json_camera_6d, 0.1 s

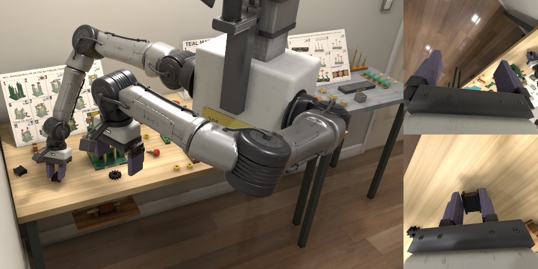R -530 144 1553, -11 95 30, -98 -16 13, 31. L -189 54 966, -7 84 54, -80 -37 47, 94. Base. Camera 1043, 7 -84 -54
{"right": {"position": [-0.530, 0.144, 1.553], "rotation": [-0.166, 0.275, -0.947, -0.980, -0.157, 0.126], "gripper": 0.031}, "left": {"position": [-0.189, 0.054, 0.966], "rotation": [-0.591, 0.402, -0.699, -0.804, -0.367, 0.468], "gripper": 0.094}, "base": [0.000, 0.000, 0.000]}

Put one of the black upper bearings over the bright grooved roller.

{"right": {"position": [-0.522, 0.117, 1.549], "rotation": [-0.327, 0.240, -0.914, -0.932, -0.245, 0.268], "gripper": 0.020}, "left": {"position": [-0.189, 0.054, 0.966], "rotation": [-0.591, 0.402, -0.699, -0.804, -0.367, 0.468], "gripper": 0.094}, "base": [0.000, 0.000, 0.000]}
